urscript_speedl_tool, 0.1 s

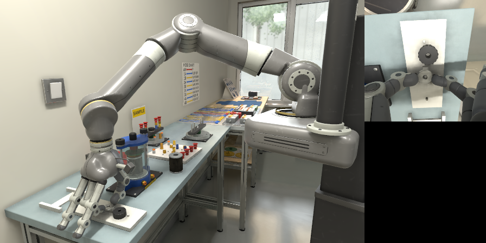R -225 383 595, 0 100 0, -49 0 -87, 25, tips 0 -26 158, 30 121 161, 0 22 160, -30 121 161. Base. Camera 1257, -1 22 98, 100 3 0

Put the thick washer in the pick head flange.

speedl(in_tool([0.000, -0.005, -0.012, 0.00, 0.00, 0.00]), a=5)
rq_move(240)
set_thumb([0.000, 0.000, 0.000])
set_index([0.000, -0.027, 0.027])
set_middle([0.000, 0.000, 0.000])
set_ring([0.000, -0.027, 0.026])
set_base([0.000, 0.000, 0.00])
